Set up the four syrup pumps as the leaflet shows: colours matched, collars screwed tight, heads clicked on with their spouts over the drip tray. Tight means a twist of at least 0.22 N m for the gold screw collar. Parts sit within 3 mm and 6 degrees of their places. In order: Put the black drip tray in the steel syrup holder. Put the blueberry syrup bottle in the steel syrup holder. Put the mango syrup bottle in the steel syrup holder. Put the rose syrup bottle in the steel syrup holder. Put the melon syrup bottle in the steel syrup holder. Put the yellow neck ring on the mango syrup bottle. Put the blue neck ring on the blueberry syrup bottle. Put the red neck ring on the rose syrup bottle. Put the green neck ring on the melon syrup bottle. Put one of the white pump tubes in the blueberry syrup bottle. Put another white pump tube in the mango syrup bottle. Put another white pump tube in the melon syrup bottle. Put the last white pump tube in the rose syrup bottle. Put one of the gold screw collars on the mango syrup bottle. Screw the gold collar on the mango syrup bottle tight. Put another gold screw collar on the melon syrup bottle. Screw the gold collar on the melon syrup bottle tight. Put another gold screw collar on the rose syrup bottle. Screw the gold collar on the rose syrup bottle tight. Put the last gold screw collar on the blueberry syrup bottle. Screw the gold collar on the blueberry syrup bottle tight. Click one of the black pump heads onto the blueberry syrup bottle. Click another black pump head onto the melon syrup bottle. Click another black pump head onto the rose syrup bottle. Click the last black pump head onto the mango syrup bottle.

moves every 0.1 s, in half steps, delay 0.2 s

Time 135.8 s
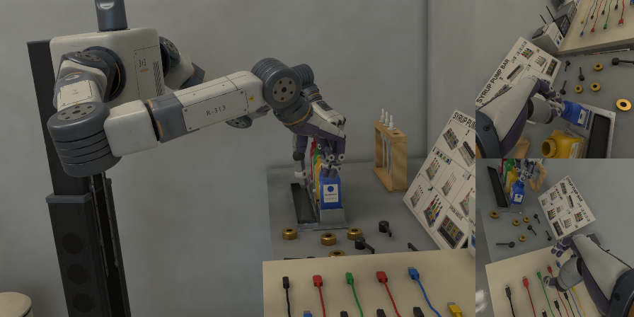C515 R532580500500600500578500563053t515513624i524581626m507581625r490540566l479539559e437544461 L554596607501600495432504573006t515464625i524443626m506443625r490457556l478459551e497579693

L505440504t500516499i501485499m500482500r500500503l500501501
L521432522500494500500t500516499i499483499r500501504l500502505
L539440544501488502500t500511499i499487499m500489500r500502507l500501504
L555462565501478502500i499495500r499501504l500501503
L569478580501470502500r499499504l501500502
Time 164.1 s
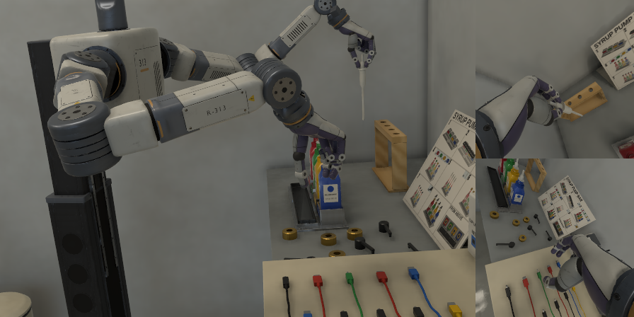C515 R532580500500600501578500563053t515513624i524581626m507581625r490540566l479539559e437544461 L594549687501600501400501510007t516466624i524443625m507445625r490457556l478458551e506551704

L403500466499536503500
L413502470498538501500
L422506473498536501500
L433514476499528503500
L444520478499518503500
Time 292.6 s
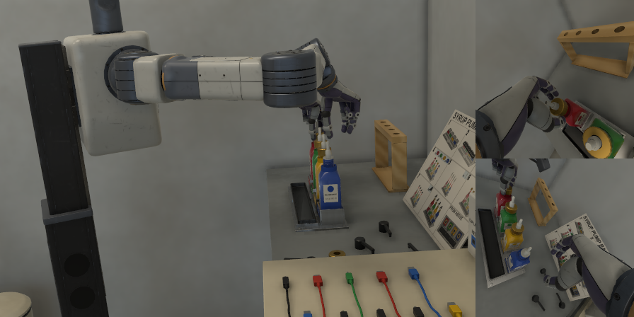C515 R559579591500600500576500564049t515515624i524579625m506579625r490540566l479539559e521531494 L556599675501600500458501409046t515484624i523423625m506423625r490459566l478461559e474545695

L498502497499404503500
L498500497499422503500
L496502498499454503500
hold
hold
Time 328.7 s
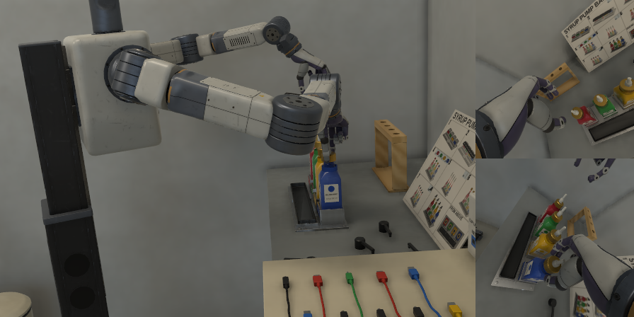C515 R554599606500600500521500598046t515516624i524577626m507578626r490540566l479539559e523554505 L556566674500600500400500503049t516485624i524421625m506421626r490459566l479461560e458528712

R501500502500396500500
R498498501500392500500
R498500501500390500500e526484602
R500500500500386500500e524468610
R500500500497388499500
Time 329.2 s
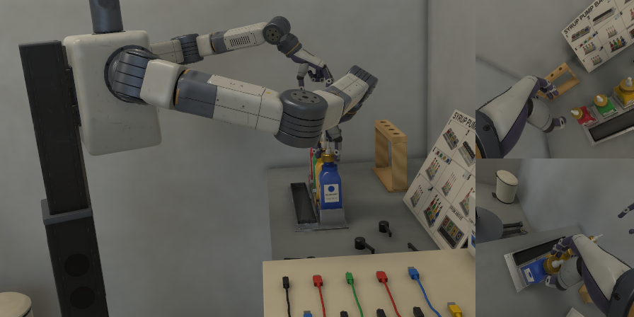C515 R554599606500600501435500576046t515516624i524577626m507578626r490540566l479539559e528555520 L556566674500600500400500503049t516485624i524421625m506421626r490459566l479461560e458528712

R500500500497388499500
R498500501497386499500e500456606
R500500500499386498500e501434592
R502498499498388497500e497434575
R501500497498388497500
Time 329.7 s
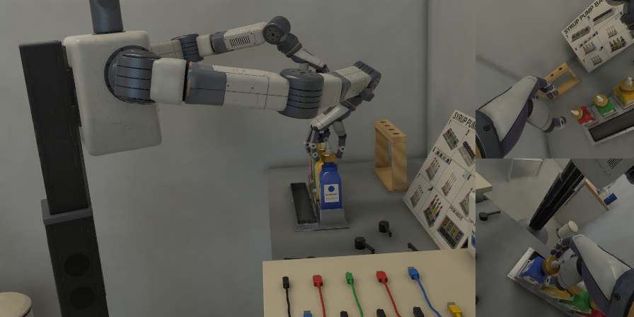C515 R553599607499600501400499494046t515516624i524577626m507578626r490540566l479539559e531546548 L556566674500600500400500503049t516485624i524421625m506421626r490459566l479461560e458528712

R501500497497404499500e494468532
R502500499497446499500
hold
hold
hold
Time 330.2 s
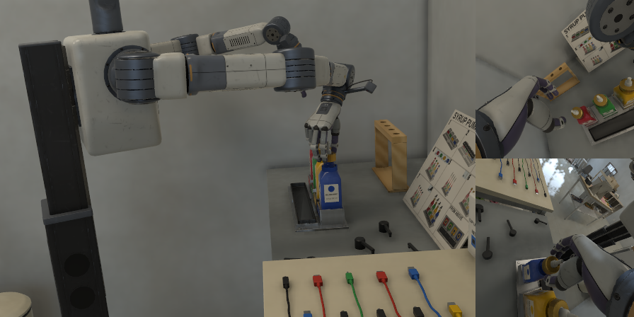C515 R554598607499600500438500422046t515516624i524577626m507578626r490540566l479539559e530535560 L556566674500600500400500503049t516485624i524421625m506421626r490459566l479461560e458528712

R500502500500504500500t500510500i499489500m500490500
R500500500500514500500t501504500i499497500m500498500
R500500500500546500500t501513498i499493499m499493498r500501498l500500498
R501500497500582500500t500499500m500494500r500501500l500499500
R501502497500602500500i500499500m500495500l500500501e509516454
R501502497500604500500t501501500i500499500m500501500r500500501
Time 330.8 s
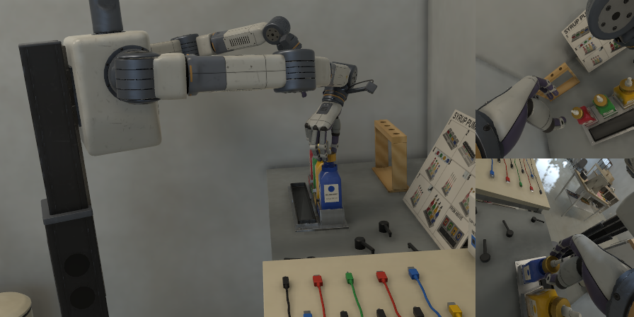C515 R554598607500600500432500427037t515521625i523572626m507573626r490540566l479539559e530536559 L556566674500600500400500503049t516485624i524421625m506421626r490459566l479461560e458528712

R502500499500606500500t503516497i500495499m500498498r500500499l500501499
R502500499502606499500t503526493i499489497m499493496r500500497l501500497e510508402
R499500498502606499500t504529491i499486496m499488496l501500497
R499498498503606501500r500500497l501501497
R499498498503606501500i498485496m500487496r500500497l501500498e490502389
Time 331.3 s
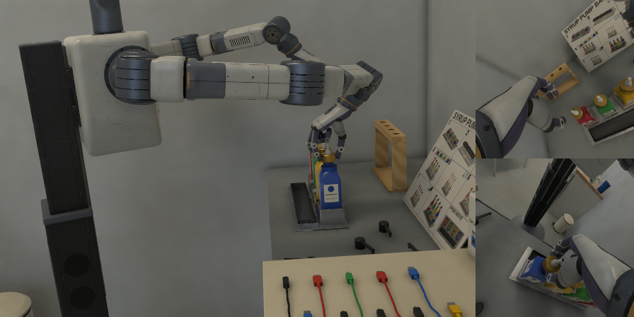C515 R554599607501600500402501517032t514524624i524570625m506570624r490541565l479539558e532540542 L556566674500600500400500503049t516485624i524421625m506421626r490459566l479461560e458528712

R499498498503606501500l500500498
R499498498502604499500r500500497l500500498e482484407
R497498499502600499500e483472423 Le501510502
R498498501502590499500t504527491r500500497l500501498e486454440
R498498501503578501500 Le500506500
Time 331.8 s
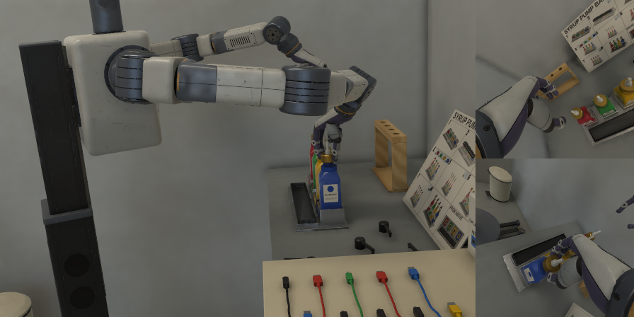C515 R554599606500600499457501590030t514524624i524570625m506569625r490541560l479540555e530540516 L556566674500600500400500503049t516485624i524421625m506421626r490459566l479461560e458528712

R498498501503572501500
R498498501502568499500r499501498l500501498
R497498499500564500500
R497498502500564500500e503484508
R498498501500570500500r500502499
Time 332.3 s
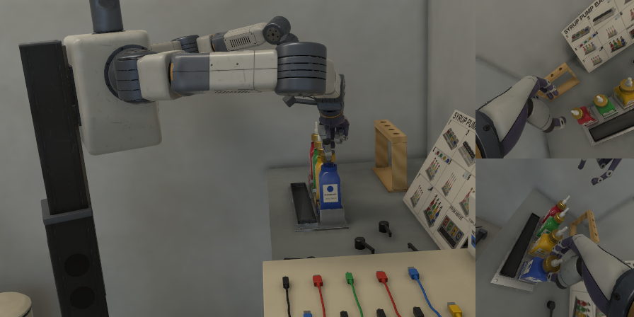C515 R554599606500600500527500596030t514524624i524570625m506569625r490541557l479541552e528529507 L556566674500600500400500503049t516485624i524421625m506421626r490459566l479461560e458529711

R498498501499580498500
R501498502499590498500
R499498503500598500500e518514559
R499498503500602500500
R499498503499604498500e518512590
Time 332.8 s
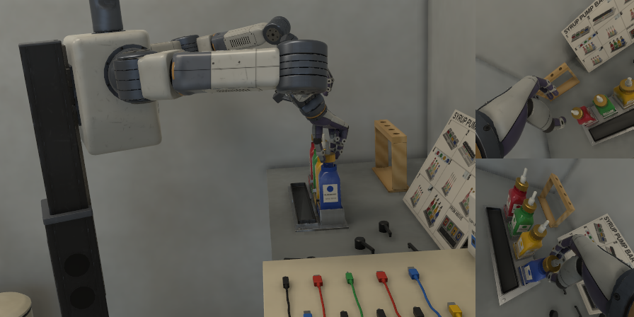C515 R554599606500600499576501565030t514524624i524570625m506569625r490543556l478542551e529530511 L556566674500600500400500503049t516485624i524421625m506421626r490459566l479461560e458529711

R501498502497606499500
R500498500498606501500
R498500501498594501500e503520581
R497498499497556499500
Rt505527491i498485496
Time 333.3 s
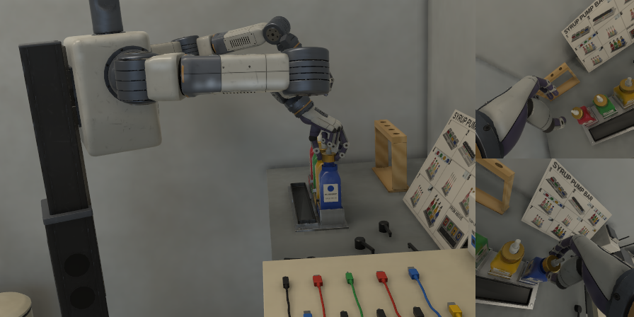C515 R554599607500600501595501470030t514524624i524570625m506569625r490543556l478542551e533534532 L556566674500600500400500503049t516485624i524421625m506421626r490459566l479461560e458529711

R499498498498504501500
hold
Rt503518495i499490497m500492497
R500498500500496500500t500504499i500498499m500498499
R500498500500482500500t499499500i500502500m500502500
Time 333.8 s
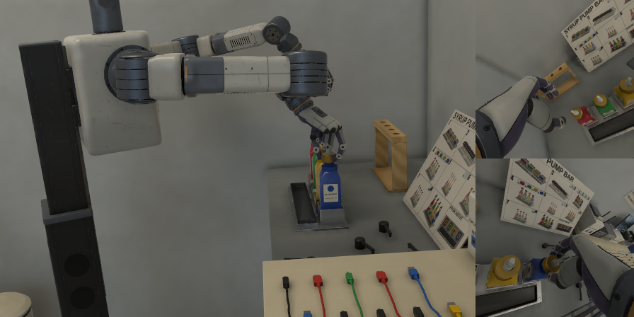C515 R554599606500600500585500447030t514524624i524570625m506569625r490543556l478542551e533535539 L556566674500600500400500503049t516485624i524421625m506421626r490459566l479461560e458529711

R500498500500446500500t499497500i500504500m500504500
R500500500500412500500t500493500i500506500m500507500r500499501l500500501e498476428
R499500498500396500500t501493500i500507500m500508500r500498504l500500503
R499500498500394500500t501495500i500503500m500505500l500499503
R499500498500394500500t501499500m500501500r500499507l501498505e483484412
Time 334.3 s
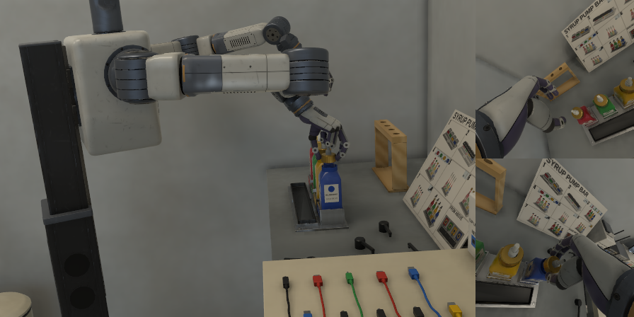C515 R554599607500600500596500471037t514521624i524573625m506573625r490543556l478542551e533533530 L556566674500600500400500503049t516485624i524421625m506421626r490459566l479461560e458529711

R500500500500398500500r500499505l500499503
R499500498501404502500r500499504l500500503
R499500498501412502500r500500502l500500502e487472461 Le501500502
R502500499503420501500r500500502
R503500501503430501500
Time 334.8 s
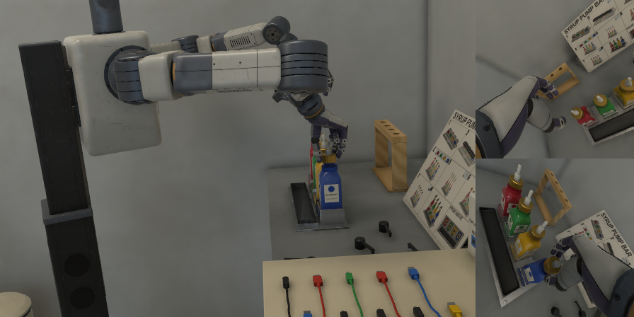C515 R554599607500600498575501566046t515516624i524577625m506578625r490540564l478540557e529529510 L556566674500600500400500503049t516485624i524421625m506421626r490459566l479461560e458529711

R502502499501438502500l500500501
R502498499501440502500e501502506
R500500500500438500500 Le499498503
R501500502502436499500
R499500503501432502500l501499501
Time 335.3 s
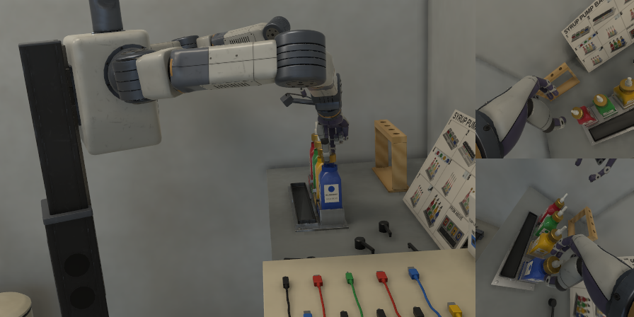C515 R554599606500600499521501598046t515516624i524577625m506578625r490540566l478540559e528525508 L556566674500600500400500503049t516485624i524421625m506421626r490459566l479461560e458530711

R500502500500420500500
R500500500500404500500
R500502500500396500500e518528585
R499500503500394500500
R499500503499394498500e513504608
